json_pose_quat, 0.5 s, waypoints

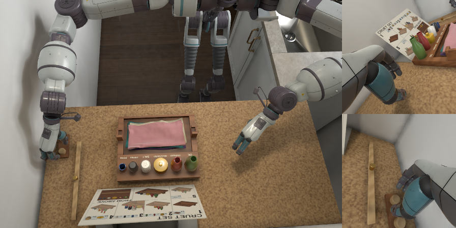R 703 -735 65, 2 1 -100, 88 -47 1, 47, tips 21 24 153, 30 91 155, 6 92 154. L 710 40 132, 23 -19 -95, -72 62 -30, 40, tips 21 -28 153, 30 -88 155, 6 -88 154. Base. Camera 1051 -296 1214, -41 4 -91, 2 100 3
{"right": {"position": [0.703, -0.735, 0.065], "rotation": [0.002, -0.859, -0.513, -0.010], "gripper": 0.047, "thumb": [0.021, 0.024, 0.153], "index": [0.030, 0.091, 0.155], "middle": [0.006, 0.092, 0.154]}, "left": {"position": [0.710, 0.040, 0.132], "rotation": [0.067, -0.413, 0.898, -0.137], "gripper": 0.040, "thumb": [0.021, -0.028, 0.153], "index": [0.030, -0.088, 0.155], "middle": [0.006, -0.088, 0.154]}, "base": [0.000, 0.000, 0.000]}

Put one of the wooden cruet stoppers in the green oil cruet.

{"right": {"position": [0.703, -0.735, 0.035]}, "left": {"index": [0.030, -0.087, 0.155]}}
